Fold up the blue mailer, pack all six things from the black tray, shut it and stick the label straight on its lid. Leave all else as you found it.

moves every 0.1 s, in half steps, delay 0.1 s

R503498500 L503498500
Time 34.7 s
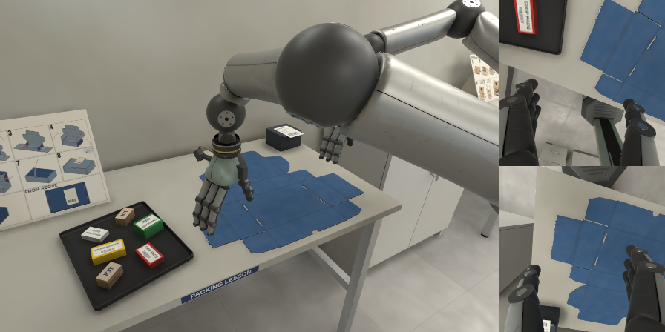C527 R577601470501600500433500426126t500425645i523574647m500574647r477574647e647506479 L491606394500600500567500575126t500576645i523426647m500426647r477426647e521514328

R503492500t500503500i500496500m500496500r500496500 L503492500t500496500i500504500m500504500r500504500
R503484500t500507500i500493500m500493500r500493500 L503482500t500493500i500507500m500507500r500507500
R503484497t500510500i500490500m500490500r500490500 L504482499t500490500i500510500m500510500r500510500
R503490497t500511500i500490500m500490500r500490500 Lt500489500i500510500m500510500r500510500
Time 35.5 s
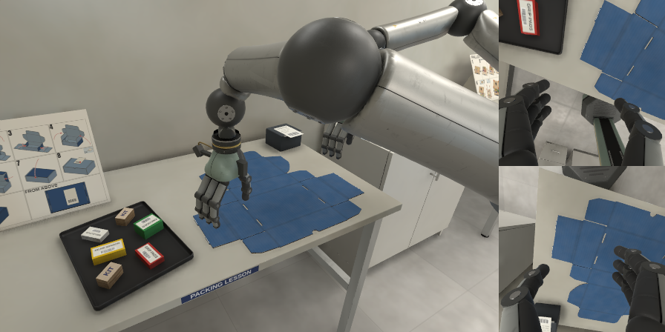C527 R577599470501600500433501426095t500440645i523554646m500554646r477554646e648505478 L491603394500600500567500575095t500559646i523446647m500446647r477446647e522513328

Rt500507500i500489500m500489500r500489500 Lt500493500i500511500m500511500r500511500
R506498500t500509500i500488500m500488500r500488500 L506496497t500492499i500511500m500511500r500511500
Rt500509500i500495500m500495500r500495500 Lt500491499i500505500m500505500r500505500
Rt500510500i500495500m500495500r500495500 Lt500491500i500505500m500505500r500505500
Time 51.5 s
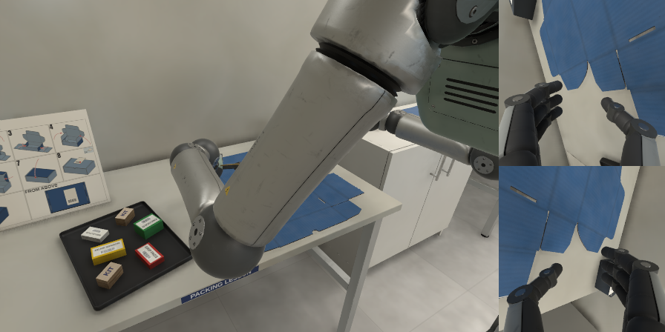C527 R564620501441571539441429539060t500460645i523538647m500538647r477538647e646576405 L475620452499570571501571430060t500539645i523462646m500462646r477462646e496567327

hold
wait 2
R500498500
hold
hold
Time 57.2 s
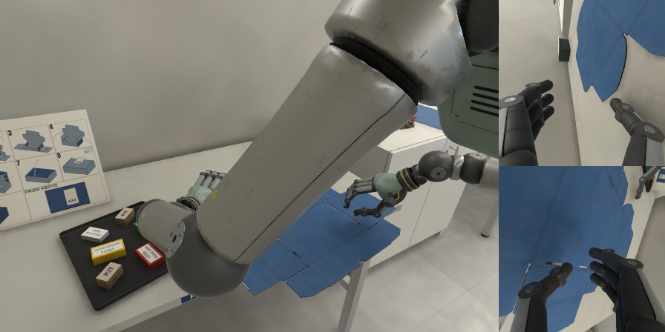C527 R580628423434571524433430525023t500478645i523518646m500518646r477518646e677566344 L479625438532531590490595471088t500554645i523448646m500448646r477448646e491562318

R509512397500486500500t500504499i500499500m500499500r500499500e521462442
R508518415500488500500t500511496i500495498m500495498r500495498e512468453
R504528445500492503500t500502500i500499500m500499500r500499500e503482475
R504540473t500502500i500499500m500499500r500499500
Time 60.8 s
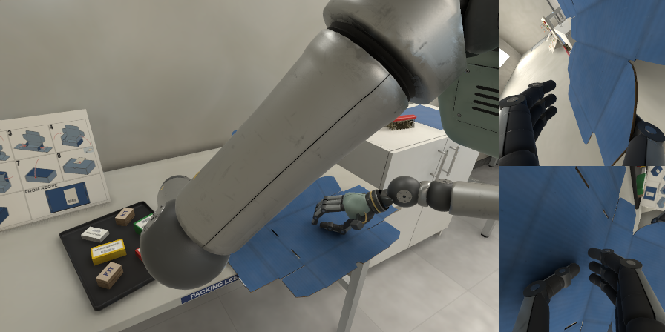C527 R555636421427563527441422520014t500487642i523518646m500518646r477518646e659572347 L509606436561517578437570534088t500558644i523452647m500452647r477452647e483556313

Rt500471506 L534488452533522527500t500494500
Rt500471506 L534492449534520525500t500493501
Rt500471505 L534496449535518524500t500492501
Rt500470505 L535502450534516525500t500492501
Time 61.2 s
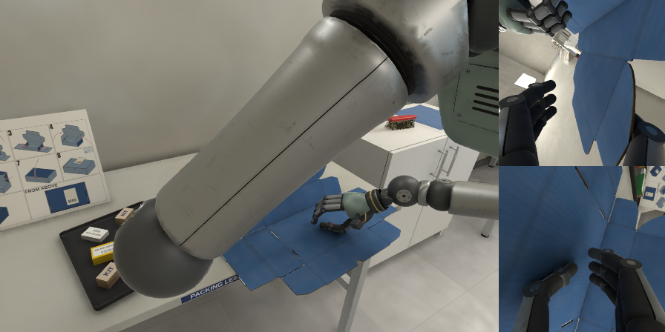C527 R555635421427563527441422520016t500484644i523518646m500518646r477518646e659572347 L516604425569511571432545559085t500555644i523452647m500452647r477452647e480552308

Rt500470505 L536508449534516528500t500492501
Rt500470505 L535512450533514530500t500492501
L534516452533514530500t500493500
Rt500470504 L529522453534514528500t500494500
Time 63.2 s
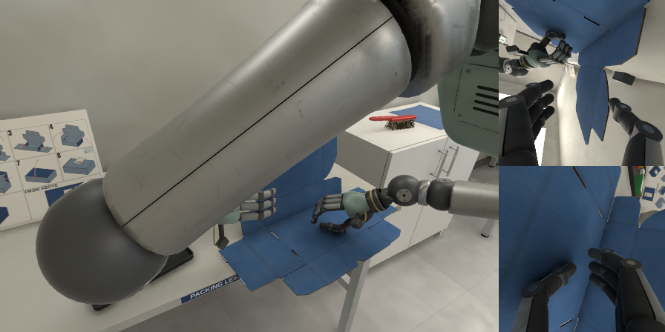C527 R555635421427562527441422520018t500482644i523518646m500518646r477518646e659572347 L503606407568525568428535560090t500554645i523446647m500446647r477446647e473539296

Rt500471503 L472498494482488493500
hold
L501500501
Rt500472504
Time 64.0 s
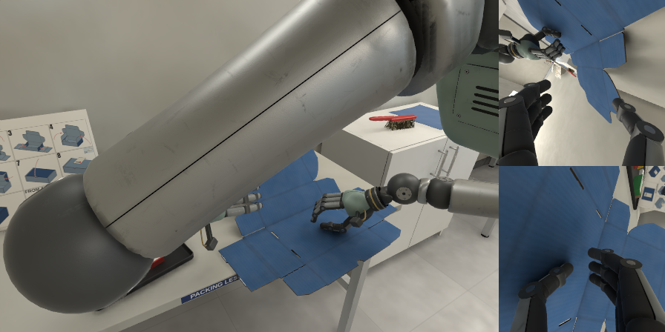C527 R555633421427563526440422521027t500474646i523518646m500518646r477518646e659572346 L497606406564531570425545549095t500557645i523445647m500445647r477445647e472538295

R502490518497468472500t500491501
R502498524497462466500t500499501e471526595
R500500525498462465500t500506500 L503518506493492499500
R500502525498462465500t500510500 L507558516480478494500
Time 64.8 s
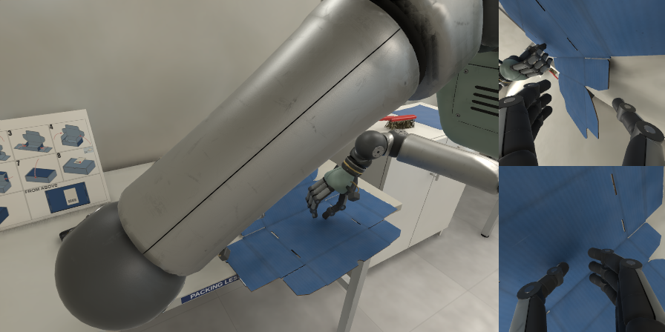C527 R555632429459591493411458483026t500475646i523518646m500518646r477518646e637577384 L498625412549544575421558518095t500558645i523445647m500445647r477445647e480549298

R503532506t500504499 L554502531489488492500
R504538501 L551476517489488486500
R504534499 L542464503484484476500
R500528497t500494503 L530462493480480466500t500499500e513504473
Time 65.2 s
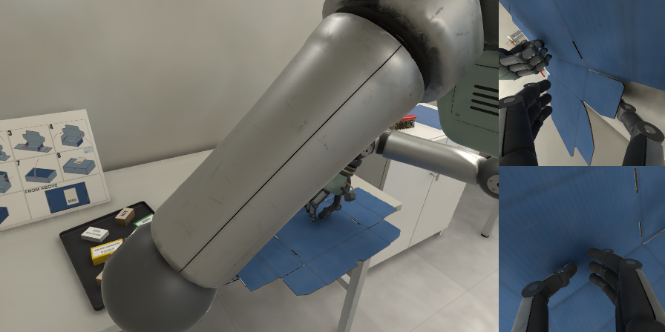C527 R555637431464593492410463478015t500486642i523518646m500518646r477518646e639577387 L507626417546547576424565505095t500558645i523445647m500445647r477445647e483552298

R494522494t500489506 L525464489477478463500
Rt500485508 L534468486479478465500
Rt500482509 L542470497481482468500t500499500
Rt500480509 L550470518484484473500
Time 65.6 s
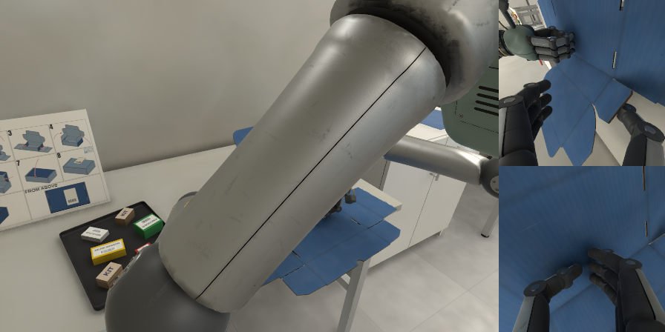C527 R556638432464593492410463478009t500491639i523518646m500518646r477518646e640577388 L514618415545547575444581482095t500558645i523445647m500445647r477445647e486553292

Rt500478510 L551478536490488482500
Rt500476510 L551492548t500498500
Rt500474510 L547508552
Rt500472509 L534522554
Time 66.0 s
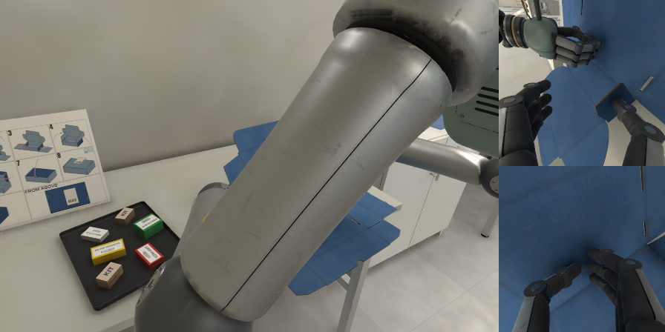C527 R556638431464593492410463478011t500490640i523518646m500518646r477518646e639577388 L525614421546547576458586471095t500558645i523445647m500445647r477445647e491558295

R497524494497500500500t500471509 L521522541499500499500
Rt500469508
Rt500468508 L489496486
Rt500468508 L466478449
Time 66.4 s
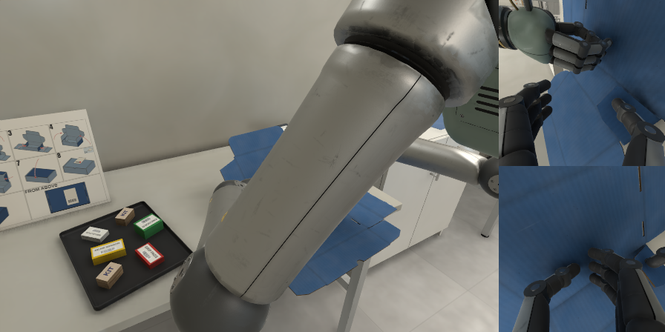C527 R555637431464593492410463478012t500488642i523518646m500518646r477518646e638577388 L531618429546547575459586471094t500557645i523445647m500445647r477445647e495563303

R500526494t500467508 L447474428
Rt500467508 L437488424
L443504421501492499500t500497500i500503500m500503500r500503500
Rt500467507 L467514408499476496500t500494500i500506500m500506500r500506500
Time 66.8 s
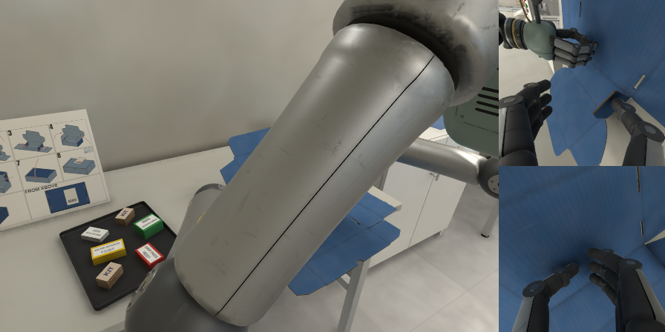C527 R555637431464593492410463478014t500486642i523518646m500518646r477518646e638577388 L521614415545547575458586471094t500556645i523445647m500445647r477445647e489554291

L490520400497464494500t500491500i500510500m500510500r500510500
Rt500467507 L497522393497458494500t500497500i500501500m500501500r500501500
Rt500467507 L501524397499456493500t500492500i500503500m500503500r500503500
Rt500467507 L509530402499454490500t500503500i500502500m500502500r500502500
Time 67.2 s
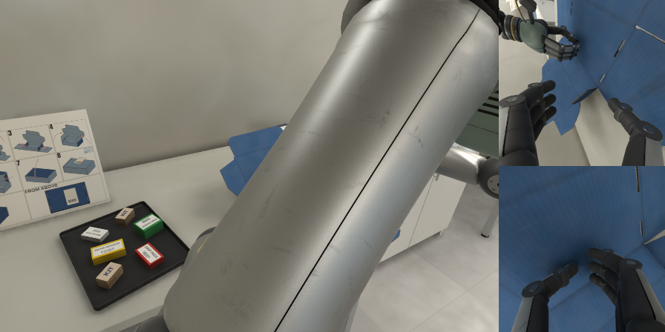C527 R555637431464593492410463478015t500485642i523518646m500518646r477518646e638577388 L515618390526547584472587460081t500550645i523451647m500451647r477451647e499542264

L519536407497450489500t500499500i500505500m500505500r500505500
L528540412496448487500t500498500i500505500m500505500r500505500
Rt500466507 L538546422496452487500t500496500
L548554440496462490500t500496500
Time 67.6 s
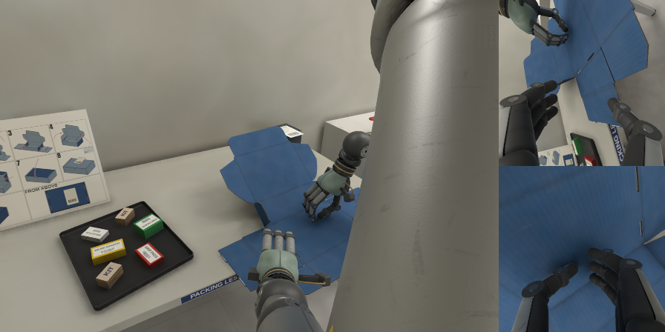C527 R555637431464593492410463478015t500485642i523518646m500518646r477518646e638577388 L519626369498548587497587452075t500549645i523456647m500456647r477456647e523540250

L556556471497476494500t500499500
L569550507499488496500t500491500i500506500m500506500r500506500
L581538538499496499500t500501500i500501500m500501500r500501500
L584516558t500499500
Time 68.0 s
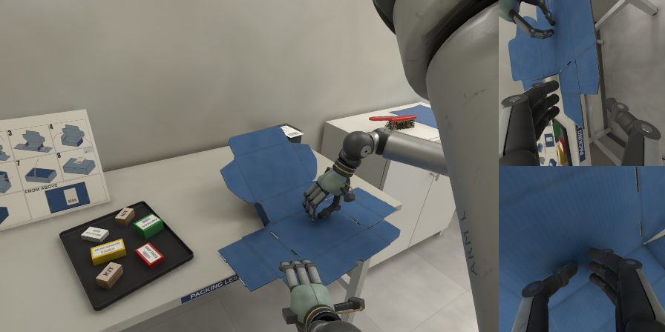C527 R555637431464593492410463478016t500485643i523518646m500518646r477518646e638577388 L531636364487550586508587451070t500546645i523458647m500458647r477458647e537544251

Rt500466506 L588504567i500497500m500497500r500497500
L587500569i500498500m500498500r500498500
L572488560
L548464542
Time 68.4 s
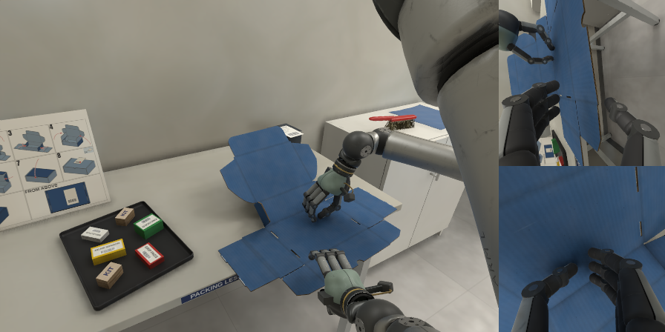C527 R555637431464593492410463478016t500484642i523518646m500518646r477518646e638577388 L552638378486550586508587451070t500545645i523457647m500457647r477457647e553554260

Rt500466506 L521446524
L502438516
L490436521
Rt500466506 L483444531t500496500
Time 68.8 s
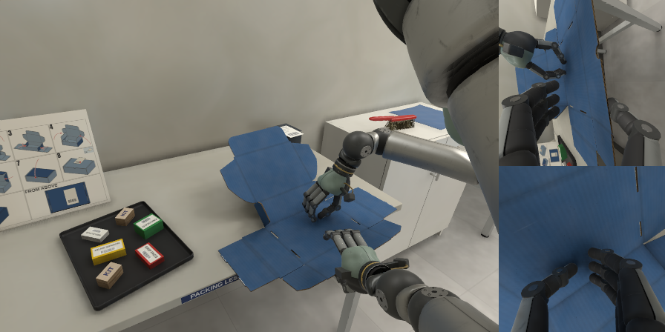C527 R554637431464593492410463478016t500484642i523518646m500518646r477518646e638577388 L556628383486551585508586450073t500548645i523457647m500457647r477457647e555552258

L475454540t500494500
L466464551t500492500
L462480558t500491500
L459496561t500491500
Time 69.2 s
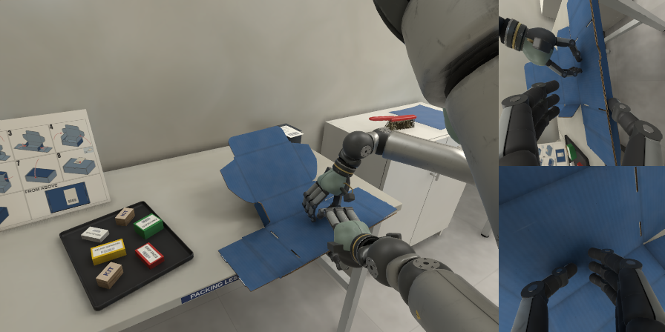C527 R554637431464593492410463478016t500484642i523518646m500518646r477518646e638577388 L551618390487551585508586450074t500549645i523457647m500457647r477457647e553553259

L459512561t500492500
L464530557
L468540550t500494500
L475546537
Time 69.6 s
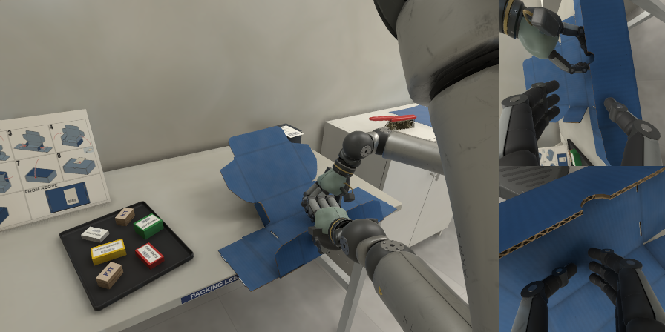C527 R554637431464593492410463478016t500484642i523518646m500518646r477518646e638577388 L543620402487551585508586450068t500543645i523457647m500457647r477457647e549562270

L482540527
Rt500467506 L486528523t500504502
Rt500468506 Lt500510503
Lt500514504
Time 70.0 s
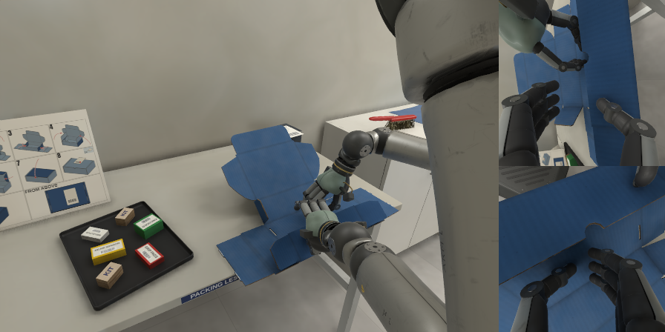C527 R554636432463593493410463478017t500483643i523518646m500518646r477518646e638577389 L541625404487552584508585449056t500531642i523457647m500457647r477457647e548564272

Lt500517504
Lt500520504
Rt500469506 Lt500522504
Lt500523503
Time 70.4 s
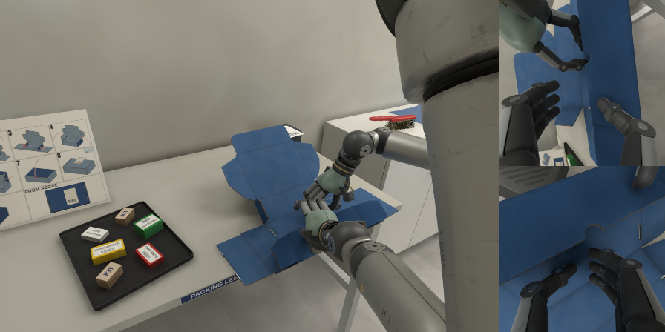C527 R554636432463593493410463477017t500483643i523518646m500518646r477518646e638577389 L541624405487552584508585449059t500534643i523457647m500457647r477457647e548564272

L494516514t500524502
L497510509t500525501
Rt500470507 L504498493t500526500
L513480462497502500500t500526499
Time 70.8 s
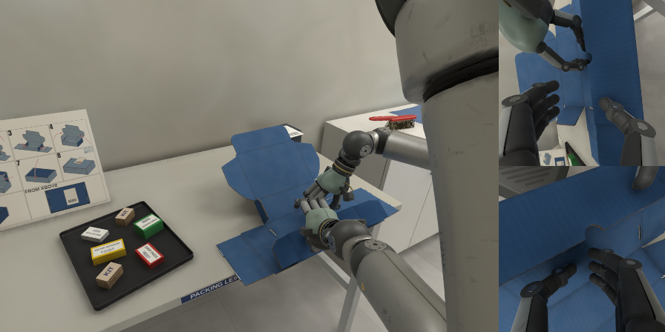C527 R554636432463593493410463477017t500483643i523518646m500518646r477518646e638577389 L541623405486551585508586449065t500540645i523457647m500457647r477457647e549563271

L515478431489500497500t500521498
Rt500469507 L507500417479500496500t500510498
L487522414473500496500t500490500
L456526425476500496500t500484501
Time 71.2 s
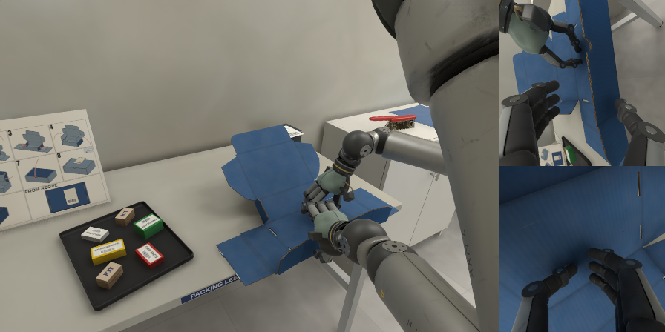C527 R555637432464593492410463478016t500484642i523518646m500518646r477518646e638577389 L544620392488560579509580441087t500562644i523457647m500457647r477457647e549556262

L435520447480504497500t500484501
L435504489489512500500t500490500
L446496526494520500500
L459496553499526499500
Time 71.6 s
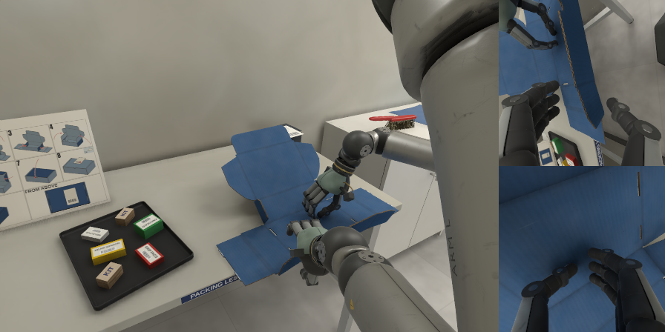C527 R554637432464593492410463478016t500484643i523518646m500518646r477518646e638577389 L532624381492570571508571430072t500547645i523457647m500457647r477457647e535551256

L479500564499530499500
Rt500468507 L498502568500534500500
L519500564500536500500
L537496556499536499500t500498500
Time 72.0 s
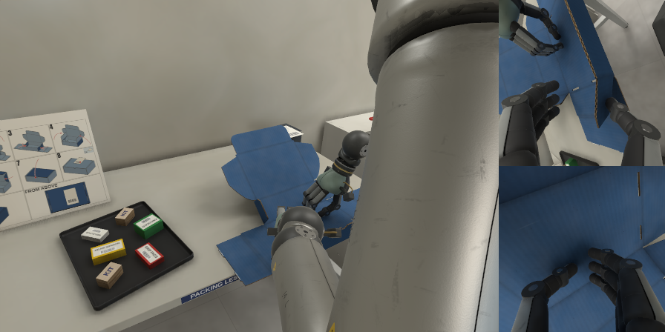C527 R554637432464593492410463478016t500484643i523518646m500518646r477518646e638577389 L528624393507571570492571430071t500546645i523457647m500457647r477457647e517556267

L553494544499534499500
L562496531500530500500
L567500521501524499500t500497500
L564504507500514497500
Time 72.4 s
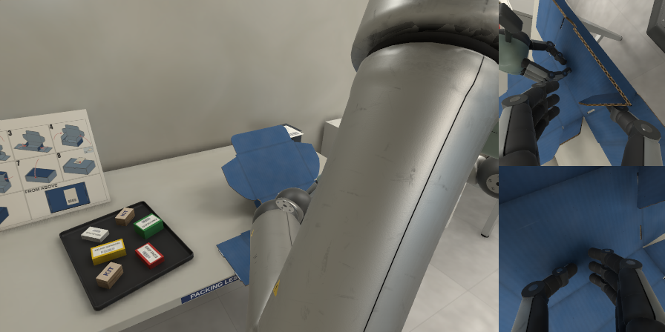C527 R554637432464593492410463478016t500484643i523518646m500518646r477518646e638577389 L538623402524571566475570434071t500546645i523457647m500457647r477457647e510562280

L548506497
L517504497500500500500
L482500499
L439496496
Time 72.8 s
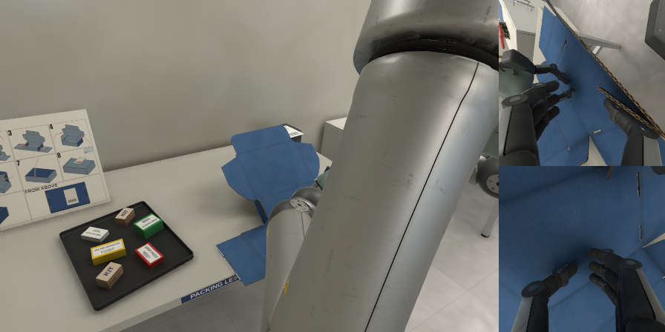C527 R554637432464593492410463478016t500484643i523518646m500518646r477518646e638577389 L547623403529571564471571435068t500543645i523457647m500457647r477457647e511563281

L412496484t500502500i500498500m500498500r500498500
L409500467t500507500i500494500m500494500r500494500
Rt500467506 L426502449508498500500t500510500i500491500m500491500r500491500
L459496431527494501500t500512500i500489500m500489500r500489500e487426417
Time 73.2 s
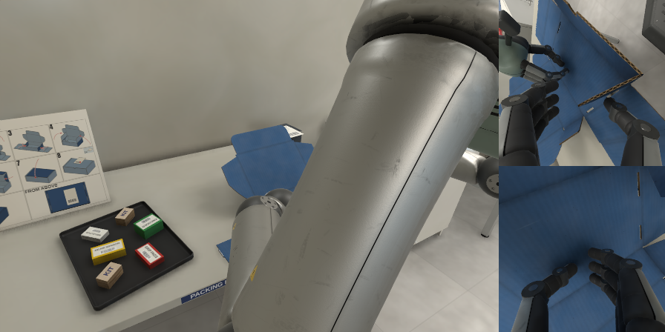C527 R554637432464593492410463478016t500484643i523518646m500518646r477518646e638577389 L532623399529571564471571435072t500545645i523455647m500455647r477455647e502557278

L487488417544492504500t500513500i500489500m500489500r500489500
L492482414551490505500t500512500i500489500m500489500r500489500
L492482411551490505500t500509500
L492484414551490505500
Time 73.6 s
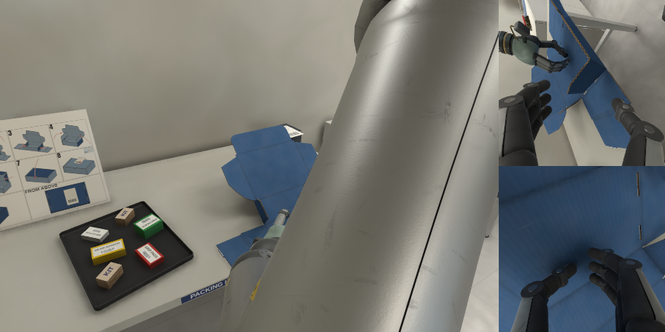C527 R554636432464593492410463478017t500483643i523518646m500518646r477518646e638577389 L525619379523547585473587460101t500560645i523441647m500441647r477441647e507539256

L495488428544490504500
Rt500468506 L498492462525494503500
L500498492
Rt500469506 L501502504500498500500
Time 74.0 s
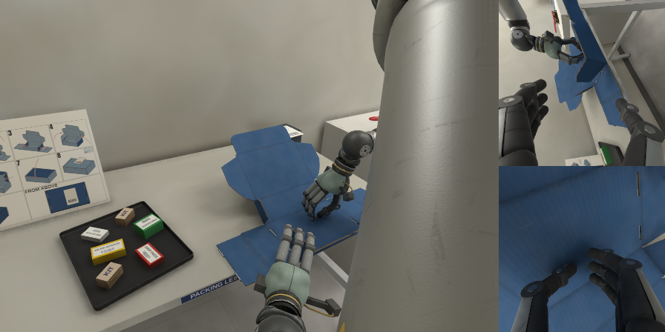C527 R554636432464593493410463478017t500483643i523518646m500518646r477518646e638577389 L524616367518525595472594481107t500563645i523438647m500438647r477438647e513536251

hold
hold
hold
hold
L499502504
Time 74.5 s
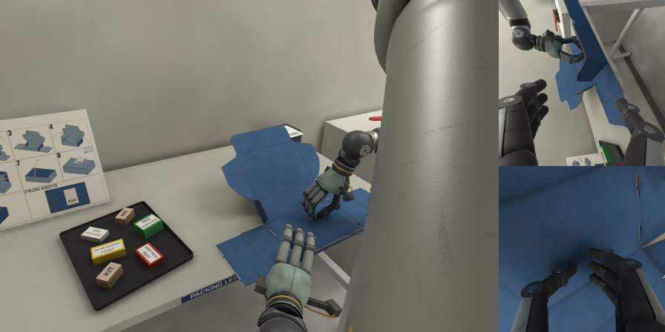C527 R554636432464593492410463478017t500483643i523518646m500518646r477518646e638577389 L524617367518525595472594481107t500563645i523438647m500438647r477438647e514537251

Rt500469507 L500502506
hold
hold
L499502501503502497500
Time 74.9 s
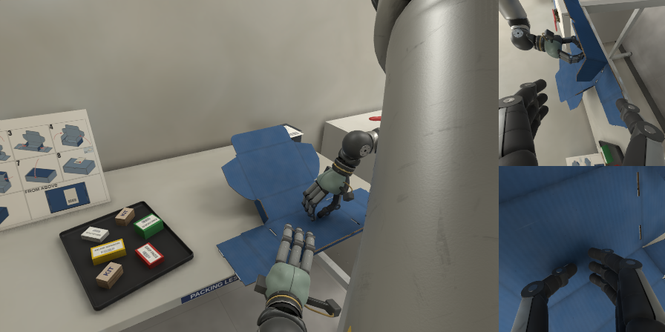C527 R554636432464593492410463478017t500484643i523518646m500518646r477518646e638577389 L524617368518525595472594481107t500563645i523438647m500438647r477438647e514537251

L487516499511506480500
L477534497522510463500
L480550506521510465500
L489558520514508474500
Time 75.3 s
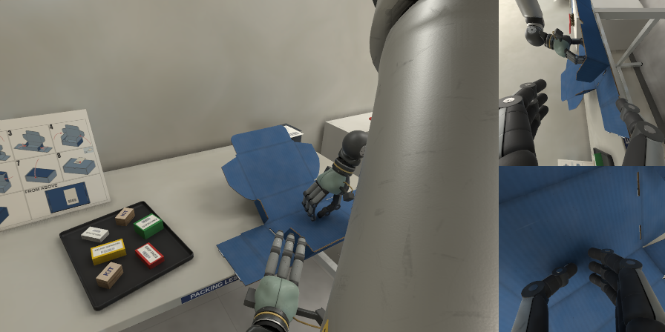C527 R554636432464593492410463478016t500484643i523518646m500518646r477518646e638577389 L521623367527508596491599494107t500563645i523438647m500438647r477438647e513546259

L492546540508506486500
L493528555
L490512561
L488500558
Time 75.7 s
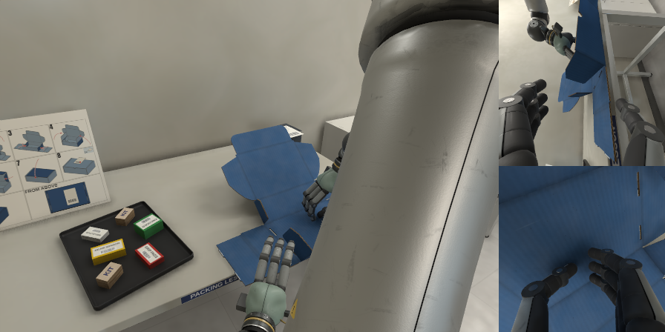C527 R554636432464593492410463478016t500484643i523518646m500518646r477518646e638577389 L519630376529502596497600499107t500563645i523438647m500438647r477438647e512555269

L495476540
L503456523
L510446516
L514444523500502500500t500498500i500501500m500501500r500501500
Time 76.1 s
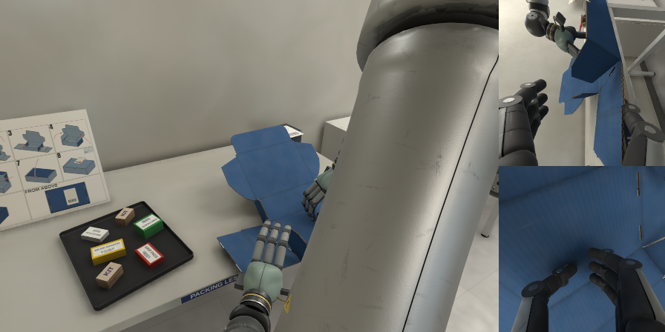C527 R554636432464593492410463478016t500484643i523518646m500518646r477518646e638577389 L519622384529503596497600498110t500566645i523438647m500438647r477438647e511555269

Rt500469506 L514450534501506499500
L512456542503512494500
L514466548506524491500t500497501i500504500m500504500r500504500
L523478548506532491500i500507500m500507500r500507500
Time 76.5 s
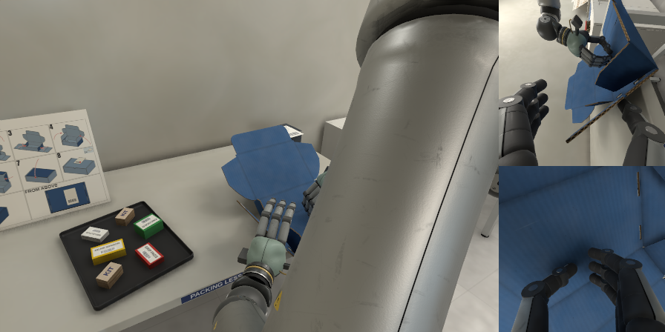C527 R554636432464593492410463478016t500484643i523518646m500518646r477518646e638577389 L522613390536501593500600499108t500565644i523439647m500439647r477439647e508553269

L529494548504522496500i500510500m500510500r500510500
L534506545503510497500i500511500m500511500r500511500
L527508527t500490501i500501500m500501500r500501500
Rt500469506 Lt500479501i500505500m500505500r500505500
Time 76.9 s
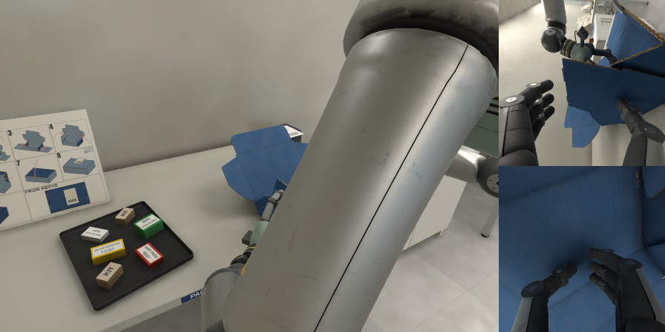C527 R554636432464593492410463478017t500484643i523518646m500518646r477518646e638577389 L528613399548497587503600501096t500564645i523450647m500450647r477450647e502557279

Lt500468500i500510500m500510500r500510500
L503498503500500500500i500511500
L487480496496500507500t500479497i500511499m500511499r500511499
L473460487490500516500t500483496i500511499m500511499r500511499
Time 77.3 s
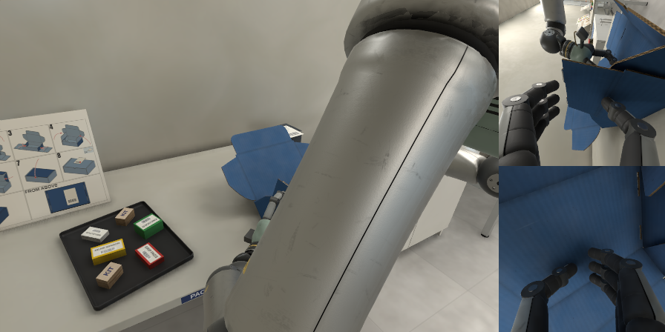C527 R554637432464593492410463478016t500484642i523518646m500518646r477518646e638577389 L528612400549499587502600501061t500537645i523459647m500458647r477458647e502558280

Rt500468507 L465452485489500520500t500479494i500518498m500518498r500518498
L463450486487500521500t500480494i500518497m500518497r500518497
L469442492482502527500t500483495i500517497m500517497r500517497
L476432499476508535500t500487496i500513498m500513498r500513498
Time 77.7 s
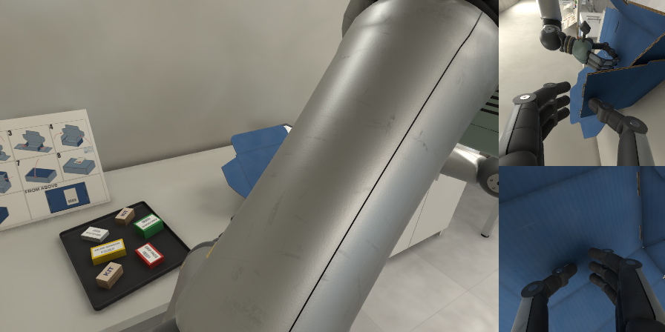C527 R554637432464593492410463478016t500484643i523518646m500518646r477518646e638577389 L519600396548518586483598489018t500515639i523479644m500479644r477479644e492543270

L492436514469512543500t500490498i500511499m500511499r500511499
R508526489 L511454528465514544500t500492498i500509499m500509499r500509499
R511500489 L533490541465512538500t500512507i500494503m500494503r500494503e472524560
R517472491t500468506i500501500m500501500r500501500 L551522551466512531500i500493504m500493504r500493504e512592585
